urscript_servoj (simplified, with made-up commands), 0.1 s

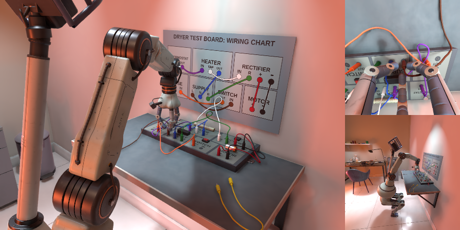R joints -22 10 90 -6 67 -32, 475 168 73, 0 -1 -100, 56 83 -1, 22, tips 0 -19 147, 16 9 147, -17 9 147. Torso joints 19. Base. Camera -260 -480 505, 71 61 -36, 65 -76 1
servoj([-0.3846, 0.1831, 1.5701, -0.1075, 1.1631, -0.5561])
rq_move(216)
set_thumb([0.000, -0.019, 0.147])
set_index([0.016, 0.009, 0.147])
set_middle([-0.017, 0.009, 0.147])
set_torso([0.019])
set_base([0.000, 0.000, 0.0000])

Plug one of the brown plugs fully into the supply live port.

servoj([-0.3845, 0.1826, 1.5715, -0.1074, 1.1623, -0.5569])
rq_move(219)
set_thumb([0.000, -0.016, 0.147])
set_index([0.014, 0.008, 0.147])
set_middle([-0.015, 0.008, 0.147])
